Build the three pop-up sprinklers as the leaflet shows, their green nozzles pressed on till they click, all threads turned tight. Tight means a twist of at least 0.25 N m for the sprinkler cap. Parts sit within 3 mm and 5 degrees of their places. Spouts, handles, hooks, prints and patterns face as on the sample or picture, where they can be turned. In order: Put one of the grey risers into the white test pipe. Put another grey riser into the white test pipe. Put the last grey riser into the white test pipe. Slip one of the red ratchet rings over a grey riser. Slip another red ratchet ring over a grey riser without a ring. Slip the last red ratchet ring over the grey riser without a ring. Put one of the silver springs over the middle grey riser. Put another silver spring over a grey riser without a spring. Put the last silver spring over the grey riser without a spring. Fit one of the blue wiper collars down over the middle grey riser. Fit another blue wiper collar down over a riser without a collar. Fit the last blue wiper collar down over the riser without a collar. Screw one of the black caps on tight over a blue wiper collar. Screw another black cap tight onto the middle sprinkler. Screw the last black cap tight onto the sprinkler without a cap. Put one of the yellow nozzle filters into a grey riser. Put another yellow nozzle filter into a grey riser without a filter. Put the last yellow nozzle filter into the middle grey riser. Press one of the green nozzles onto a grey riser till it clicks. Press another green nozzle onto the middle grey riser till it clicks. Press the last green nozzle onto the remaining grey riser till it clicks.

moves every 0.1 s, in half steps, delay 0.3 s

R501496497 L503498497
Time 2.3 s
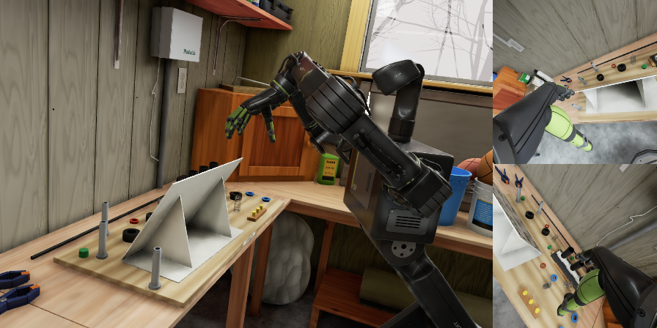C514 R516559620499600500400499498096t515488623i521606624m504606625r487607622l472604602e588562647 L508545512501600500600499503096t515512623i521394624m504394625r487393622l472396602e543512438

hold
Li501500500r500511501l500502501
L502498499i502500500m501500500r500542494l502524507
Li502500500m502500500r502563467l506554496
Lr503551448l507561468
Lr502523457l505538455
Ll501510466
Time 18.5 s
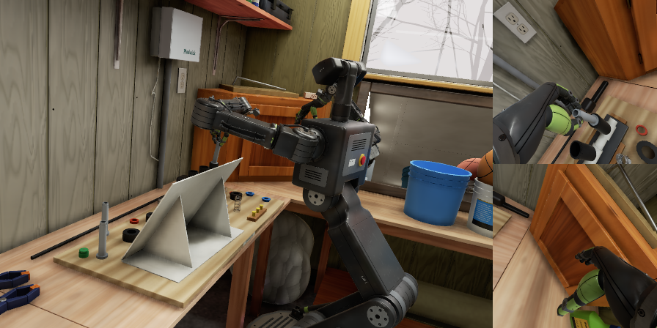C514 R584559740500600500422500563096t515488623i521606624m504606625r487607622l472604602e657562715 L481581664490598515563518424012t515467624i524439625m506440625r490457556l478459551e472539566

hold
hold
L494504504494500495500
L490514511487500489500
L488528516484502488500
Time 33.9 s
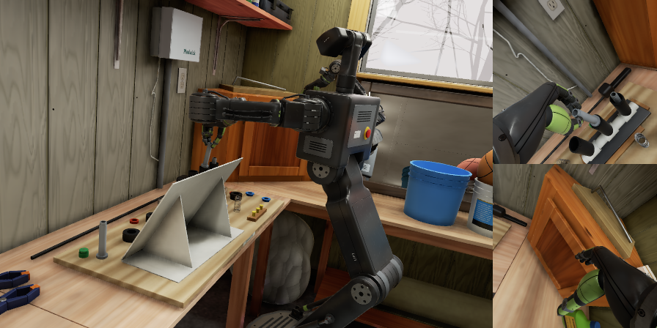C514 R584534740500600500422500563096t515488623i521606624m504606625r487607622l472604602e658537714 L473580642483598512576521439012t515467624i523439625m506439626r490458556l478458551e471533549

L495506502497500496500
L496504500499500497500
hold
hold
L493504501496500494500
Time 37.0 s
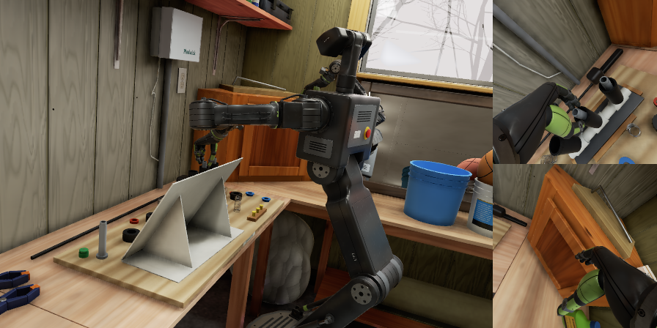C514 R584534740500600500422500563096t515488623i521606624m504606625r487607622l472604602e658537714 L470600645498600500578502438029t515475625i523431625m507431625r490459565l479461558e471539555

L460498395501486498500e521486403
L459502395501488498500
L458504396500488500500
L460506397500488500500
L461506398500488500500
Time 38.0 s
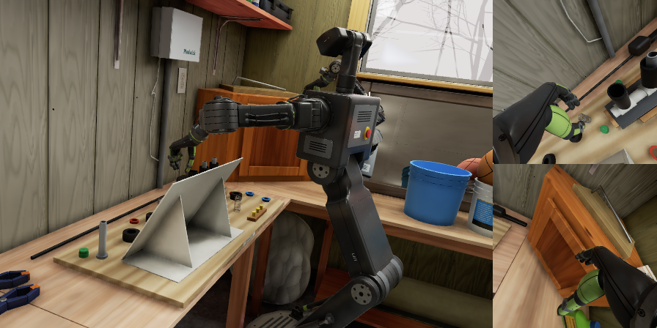C514 R584534740500600500422500563096t515488623i521606624m504606625r487607622l472604602e658537714 L451597597499600501589502454032t515476625i523429625m507430625r490459566l479461559e486534513

L461508398500488500500
L460508397500488500500
L460508397500488500500
L461508398500486500500e535494475
L463510399500486500500e529498478
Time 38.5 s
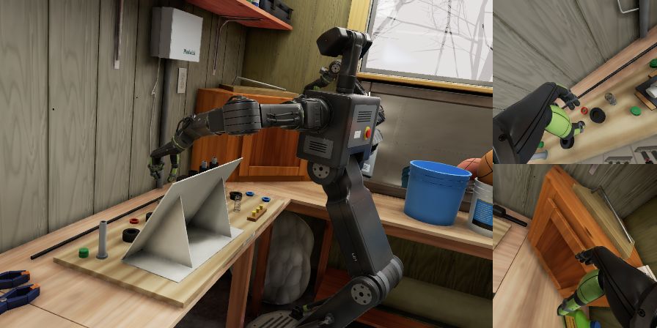C514 R584534740500600500422500563096t515488623i521606624m504606625r487607622l472604602e658537714 L440599570500600500594500465032t515476625i523429625m507430625r490459566l479461559e500530498

L460510400500488500500e523498485
L460510397500488500500e516496490
L460510400500488500500e512498495
L463512399498488499500
L460512400498488499500
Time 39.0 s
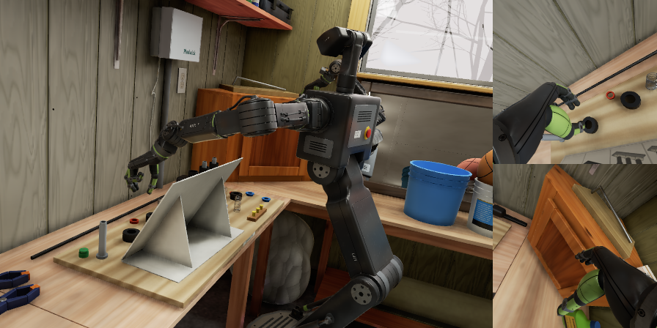C514 R584534740500600500422500563096t515488623i521606624m504606625r487607622l472604602e658537714 L429602542500600501597500476032t515476625i523429625m507430625r490459566l479461559e509529492

L460514400500486500500
L463516403500488500500
L469516418499490502500
L477516439499492502500
L487508467
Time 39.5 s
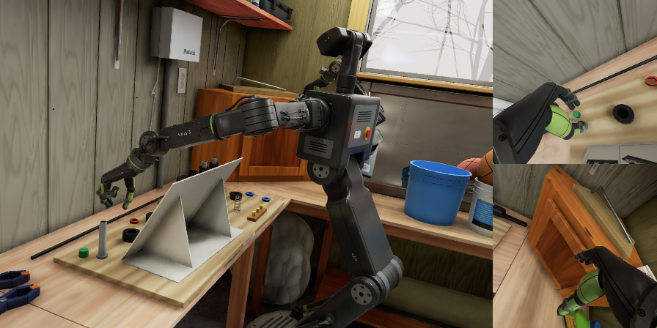C514 R584534740500600501422499563096t515488623i521606624m504606625r487607622l472604602e658537714 L418606514501600501599499488032t515476625i523429625m507430625r490459566l479461559e509528492

hold
hold
hold
hold
hold
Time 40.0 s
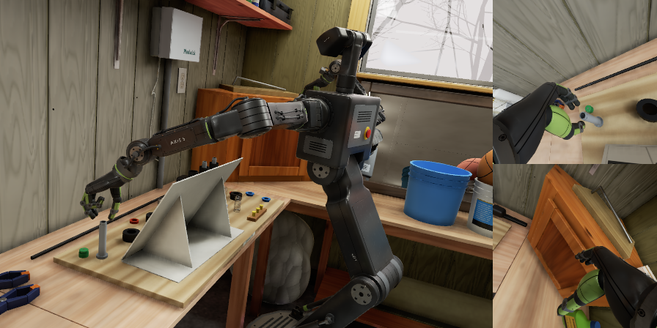C514 R584534740500600501422500563096t515488623i521606624m504606625r487607622l472604602e658537714 L414609503500600501600500493032t515476625i523429625m507430625r490459566l479461559e506530494

L504500502
hold
L503498504
hold
hold
hold
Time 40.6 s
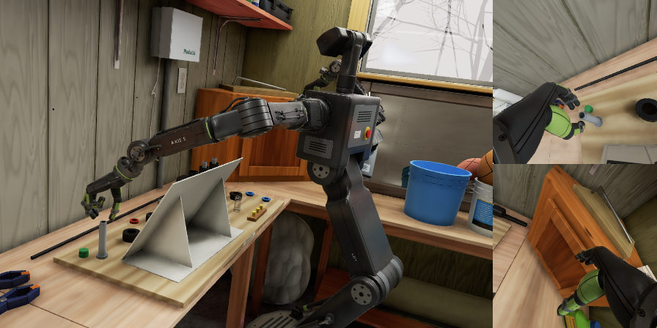C514 R584534740500600501422500563096t515488623i521606624m504606625r487607622l472604602e658537714 L414609504500600501600500493032t515476625i523429625m507430625r490459566l479461559e506529494

L502506501498500499500
L504512502
L501518503
L502522501
L502520501
L500514500
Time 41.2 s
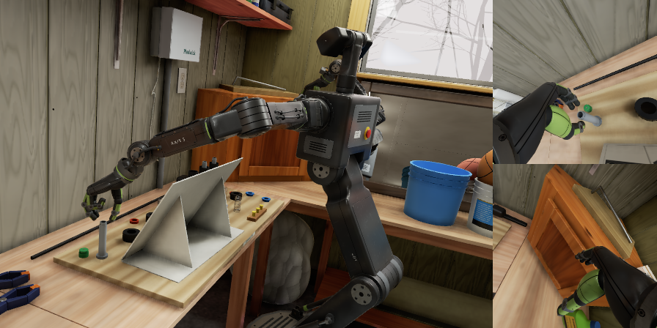C514 R584534740500600501422499563096t515488623i521606624m504606625r487607622l472604602e658537714 L414611504501600500600499493032t515476625i523429625m507430625r490459566l479461559e505530494

hold
hold
hold
Lt500488500i500512500m500512500
Lt500495499i500502500m500502500
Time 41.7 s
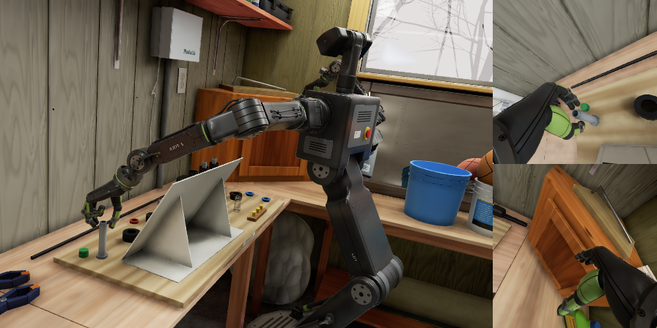C514 R584534740500600501422500563096t515488623i521606624m504606625r487607622l472604602e658537714 L414616504501600500600499493032t515476625i523429625m507430625r490459566l479461559e503530496

L502498501t500495500i500504500m500503500
Li500502500m500501500
Lt500495499i500506499m499505499l500500499
Lt500496500i500505500m500505500l501500500
Lt500498500i500501500m500501500
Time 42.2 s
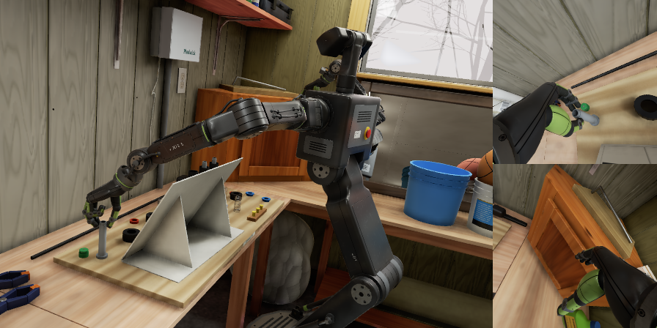C514 R584534740500600501422500563096t515488623i521606624m504606625r487607622l472604602e658537714 L414616504501600500600499493020t515470624i524435626m507435625r490459566l479461559e503530496

Lt500495498i500502499m500502499r500500499l500500499
Lt501490497i499504498m500503498r500500497l500500497
Lm500504498
Li499505499r500500497l501499497
Lr500500497
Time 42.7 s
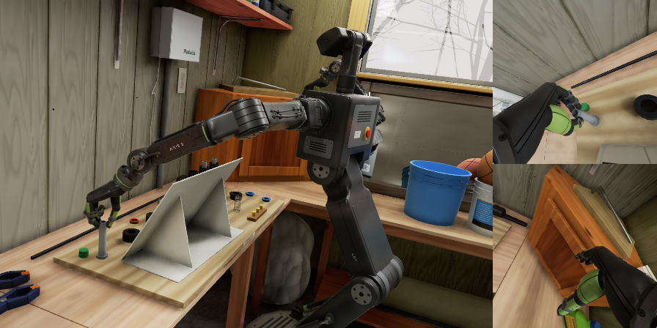C514 R584534740500600501422500563096t515488623i521606624m504606625r487607622l472604602e658537714 L414616504501600500600499493014t515467624i524439625m506438625r490459565l479461559e503530496

Ll501499498
Lr500500497l500500498
hold
L504484506r500499497l500500498
L507460517500504500500
L517442538502508501500
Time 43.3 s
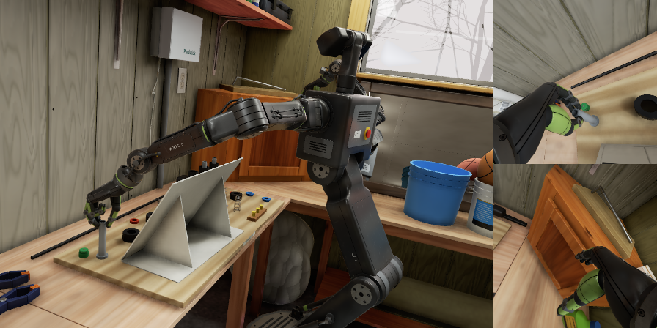C514 R584534740500600501422500563096t515488623i521606624m504606625r487607622l472604602e658537714 L414616504501600500600499493013t515467624i524439625m507438625r490459560l479460554e503530496

L531438564503512504500r499499498l500499499e538492474
L539442584503514504500e538494478
L543450593503514504500e528492485
L543458597503514504500e521496488
L543462597503514504500
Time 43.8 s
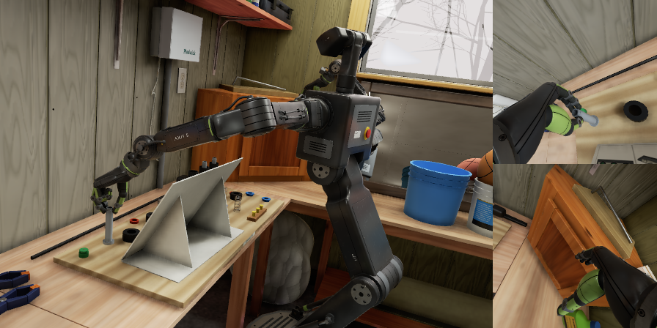C514 R584534740500600501422500563096t515488623i521606624m504606625r487607622l472604602e658537714 L417606512500600501599500487013t515467624i524439625m507438625r490458557l479460552e509528492

L541464597503514504500
L543466597503516504500
L544468600503516504500
L544470600503514504500
L544470600503514504500
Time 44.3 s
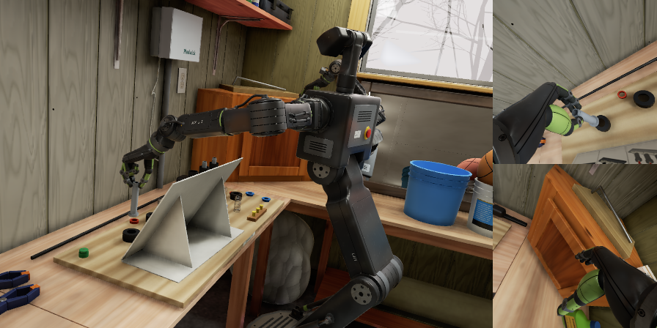C514 R584534740500600501422500563096t515488623i521606624m504606625r487607622l472604602e658537714 L429594538496600503597505474013t515467624i524439625m507438625r490458556l478459551e515527489

L543472597503514504500
L544474600503516504500
L544474600503516504500
L544474600503514504500
L544476600503514504500
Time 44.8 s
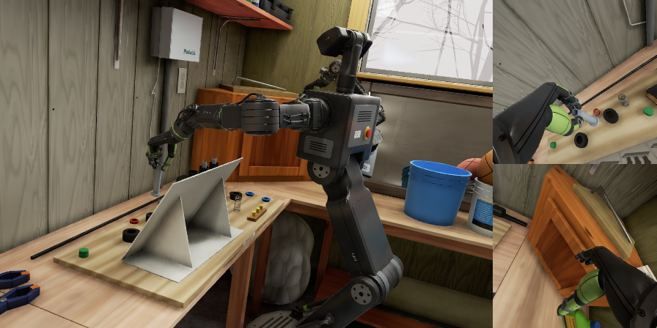C514 R584534740500600501422500563096t515488623i521606624m504606625r487607622l472604602e658537714 L440586565492600505592509462013t515467624i524439625m507438625r490458556l478459551e510528492

L544478600502516505500
L544478600502516505500
L547480599500514504500e433508567
L547482599500514504500e433502581
L541488592502514505500
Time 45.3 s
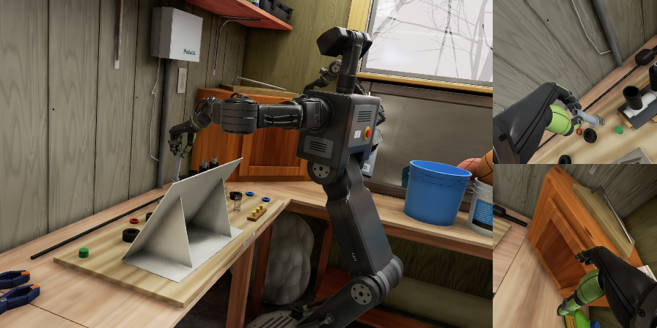C514 R584534740500600501422500563096t515488623i521606624m504606625r487607622l472604602e658537714 L452580593489599508585514449013t515467624i524439625m507438625r490458556l478459551e496530502

L534496575503510504500
L522500549502506501500
L510498521
hold
hold
